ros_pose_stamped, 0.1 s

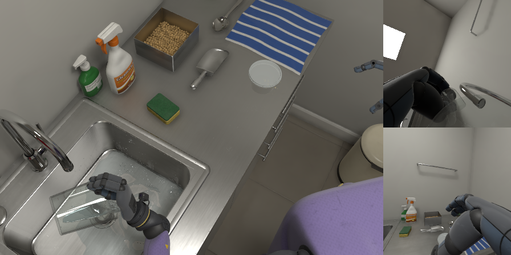R 423 -86 1240, 23 71 -66, 91 8 41, 83, tips 17 -11 104, 26 92 107, 7 92 107. L 380 599 1123, 39 89 21, -17 30 -94, 1, tips 17 -29 105, 26 -45 107, 7 -45 107. Camera 1 451 1998, 48 -12 -87, -23 -97 0
right_pose: {position: {x: 0.4225, y: -0.0865, z: 1.2403}, orientation: {x: -0.555, y: -0.723, z: -0.388, w: 0.138}}
right_gripper: {position: 0.0826}
right_thumb: {thumb_x: 0.0167, thumb_y: -0.0108, thumb_z: 0.1042}
right_index: {index_x: 0.0263, index_y: 0.0917, index_z: 0.1066}
right_middle: {middle_x: 0.0072, middle_y: 0.0917, middle_z: 0.1066}
left_pose: {position: {x: 0.3796, y: 0.5986, z: 1.1234}, orientation: {x: -0.591, y: 0.213, z: -0.053, w: 0.776}}
left_gripper: {position: 0.0013}
left_thumb: {thumb_x: 0.0175, thumb_y: -0.0285, thumb_z: 0.1048}
left_index: {index_x: 0.0263, index_y: -0.0454, index_z: 0.1067}
left_middle: {middle_x: 0.0072, middle_y: -0.0454, middle_z: 0.1067}

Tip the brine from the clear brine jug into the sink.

right_pose: {position: {x: 0.4224, y: -0.0864, z: 1.2404}, orientation: {x: -0.554, y: -0.723, z: -0.388, w: 0.138}}
left_pose: {position: {x: 0.3833, y: 0.5848, z: 1.1230}, orientation: {x: -0.539, y: 0.225, z: -0.038, w: 0.811}}
left_gripper: {position: 0.0000}
left_thumb: {thumb_x: 0.0206, thumb_y: -0.0665, thumb_z: 0.0828}
left_index: {index_x: 0.0263, index_y: -0.0200, index_z: 0.0884}
left_middle: {middle_x: 0.0072, middle_y: -0.0328, middle_z: 0.1001}
